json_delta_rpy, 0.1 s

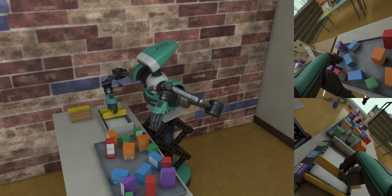R 352 -119 924, 0 6 -100, 12 99 6, 0, tips 15 40 124, 24 54 125, 6 53 126, -11 42 56, -22 41 51. L 299 402 1086, -1 1 -100, -87 -50 0, 96, tips 15 12 123, 21 -106 124, 4 -106 125, -13 -107 122, -28 -104 102. Base. Camera 1004 1550 1914, -44 -78 -44, -87 49 0

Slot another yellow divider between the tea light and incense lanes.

{"right": {"position": {"x": -0.6, "y": -1.0, "z": -1.5}, "rotation": {"roll": -0.4, "pitch": -1.0, "yaw": 1.0}}}
